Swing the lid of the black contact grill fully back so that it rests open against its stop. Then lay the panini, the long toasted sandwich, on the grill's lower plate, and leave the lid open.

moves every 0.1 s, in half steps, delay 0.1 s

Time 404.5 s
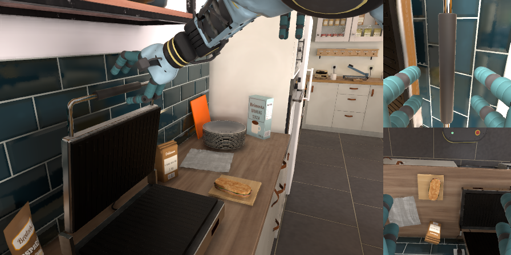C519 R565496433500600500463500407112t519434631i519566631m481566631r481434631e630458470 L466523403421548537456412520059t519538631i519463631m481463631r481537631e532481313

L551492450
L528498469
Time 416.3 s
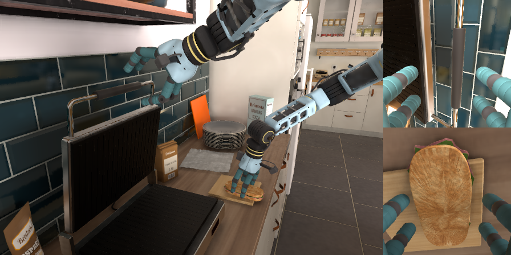C519 R546624460483598511447500416077t519452632i519545631m481545631r481455631e623539474 L474521395421549537456413520062t519539631i519461631m481461631r481538631e534477301

R508518500488496484500m500504500
R506514499i500504500
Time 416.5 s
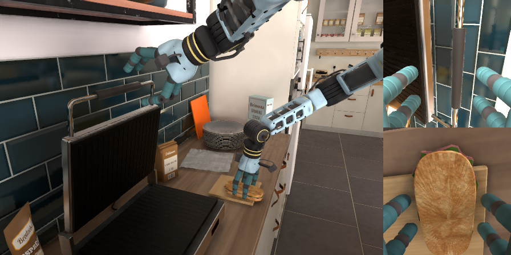C519 R547626460490599506448500414074t519454631i519544631m481544631r481457631e621540473 L474521395421549537456413520062t519539631i519461631m481461631r481538631e534477301

Rt500499500
hold
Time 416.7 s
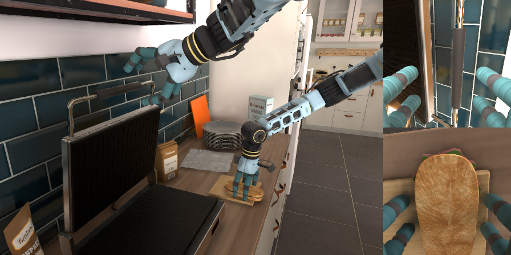C519 R548627460493600504449500414078t519452631i519547632m481547631r481453631e620540473 L474521395421549537456413520062t519539631i519461631m481461631r481538631e534477301

Rt500507501i500495500m500495500r500505500
Rt500512500i500489500m500489500r500511500
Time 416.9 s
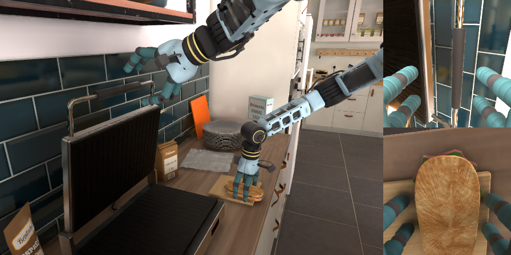C519 R548628460494600504449500414079t519452631i519547631m481548631r481453631e620540472 L474521395421549537456413520062t519539631i519461631m481461631r481538631e534477301

Rt500512500i500489500m500489500
Rt500511500i500489500m500489500r500511500
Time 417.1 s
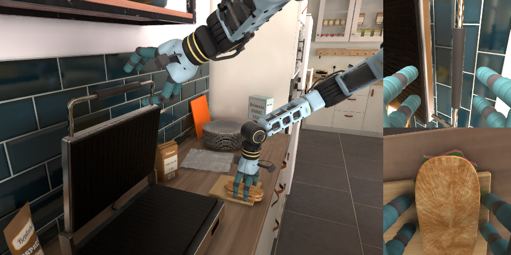C519 R548628460494600504449500414070t519457631i519543631m481544631r481457632e620540472 L474521395421549537456413520062t519539631i519461631m481461631r481538631e534477301

Rt500510500i500489500m500489500r500511500
Rt500505500i500494500m500495500r500505500
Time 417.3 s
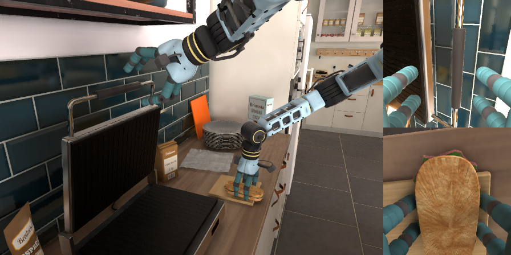C519 R548628460494600504449500414058t519464631i519538631m481538631r481463632e620540472 L474521395421549537456413520062t519539631i519461631m481461631r481538631e534477301

Rt500505500i500495500m500495500r500505500
Ri500495499m500494499r500505499
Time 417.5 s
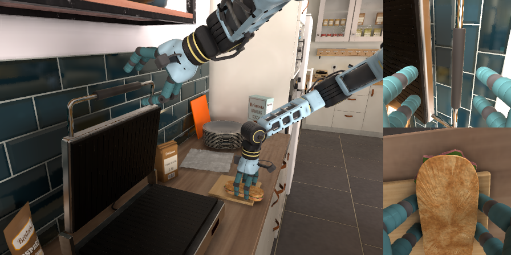C519 R548628460494600504449500414050t519468632i519534632m481533632r481467632e620540472 L474521395421549537456413520062t519539631i519461631m481461631r481538631e534477301

hold
Rt500504499i500495499
Ri500495500
Rt500503499i500496499r500504499
Rt500506499i500491498m500491498r500510498
R502500500500500500500t500509498i500486497m500485497r500515497
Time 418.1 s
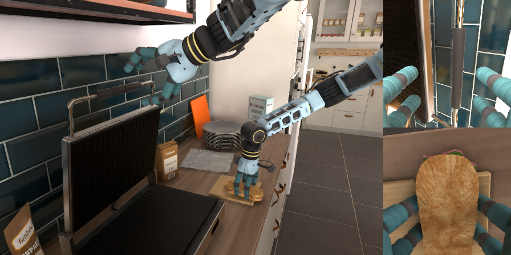C519 R548628460494600504449500414047t519469631i519533631m481532631r481469631e620540472 L474521395421549537456413520062t519539631i519461631m481461631r481538631e534477301

R502498500t500510498i500486497
R500488500t500509498i500487497m500487497r500513497
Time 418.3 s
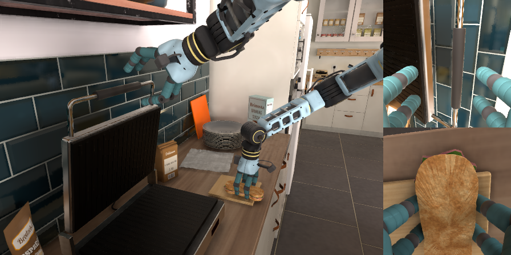C519 R548628460494600504449500414042t519471630i519529630m481528630r481472631e620540472 L474521395421549537456413520062t519539631i519461631m481461631r481538631e534477301

R500476500t500508499i500489498m500489498
R502458498t500505500i500493500m500493499r500507499
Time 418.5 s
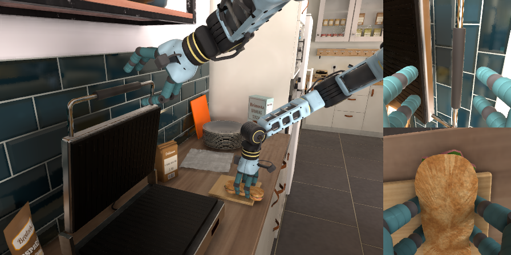C519 R548628460494600504449500414035t519475630i519526630m481525630r481476630e620540472 L474521395421549537456413520062t519539631i519461631m481461631r481538631e534477301

R502442498t500503500i500496500m500495499r500504499
R500428498t500502500i500497500m500497500r500503500
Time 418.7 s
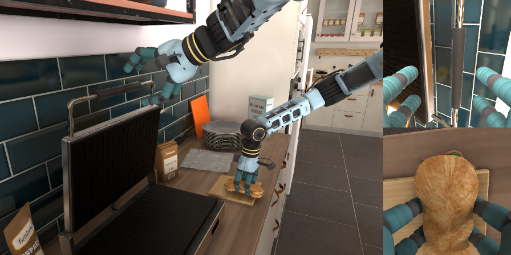C519 R548625460494600504449500414033t518476630i519525630m481524630r481476630e620539473 L474521395421549537456413520062t519539631i519461631m481461631r481538631e534477301

R497420497t500502500i500497500m500497500r500503500
R497428495t500502500i500498500m500497500r500503500
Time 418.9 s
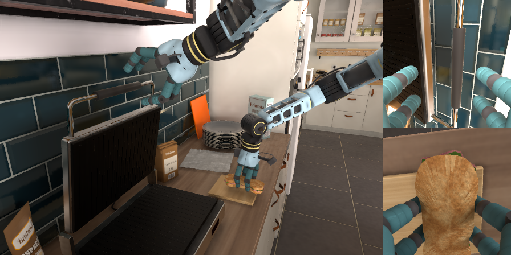C519 R548619460494600504449500414036t518475631i519527631m481526631r481474631e621537475 L474521395421549537456413520062t519539631i519461631m481461631r481538631e534477301

R497444495500498502500t500502500m500497500r500503500
R499466496i500497499m500497499
